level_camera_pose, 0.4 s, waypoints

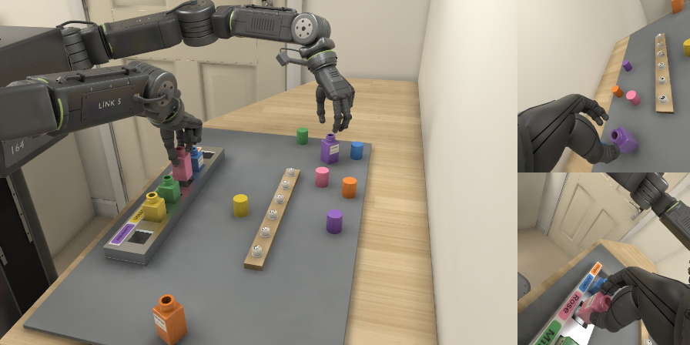R -166 406 765, 0 100 0, 27 0 96, 25, tips 13 20 104, 20 58 105, 6 58 105, -9 35 47, -19 35 43. L 143 396 881, 0 100 0, -50 0 86, 40, tips 12 -13 104, 20 -66 105, 5 -66 105, -8 -33 55, -18 -32 50. Base. Camera 499, -1 51 86, 100 3 0
R458602441500600500527500596025t500500500i500500500m500500500r500500500l500500500 L536599470500600500450500586040t500500500i500500500m500500500r500500500l500500500 B500500500

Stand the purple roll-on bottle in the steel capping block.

R459602441500600500527500596010t502522493i499488497m499489496 L536600471500600500450500587040r500500499l500500499
